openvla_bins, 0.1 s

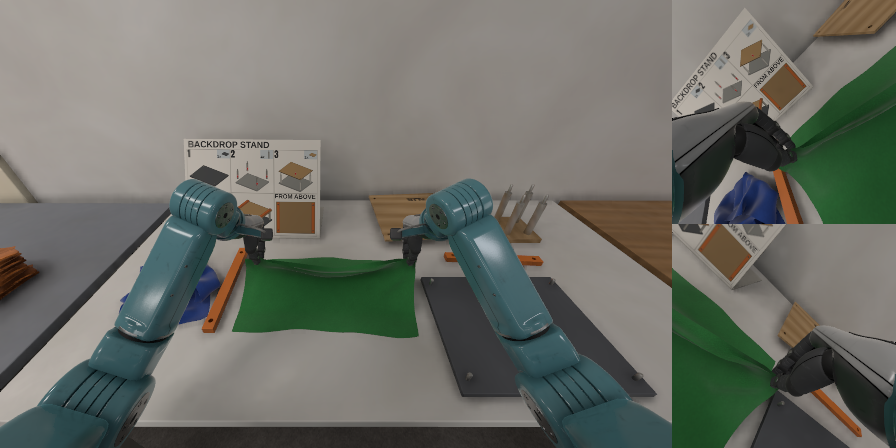R 165 74 573, 0 82 58, 1 -58 82, 0, tips 15 37 125, 21 50 125, 5 49 124. L -177 73 574, 0 82 58, -1 58 -82, 0, tips 15 -39 124, 21 -53 125, 3 -49 125. Base. Head 0 36. Camera 507, 0 -81 -58

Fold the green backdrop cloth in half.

128 112 127 130 127 129 0 128 128 128 128 128 128 128 128 128 128 112 127 130 127 129 0 128 128 128 128 128 128 128 128 128 128 128 128 128 128
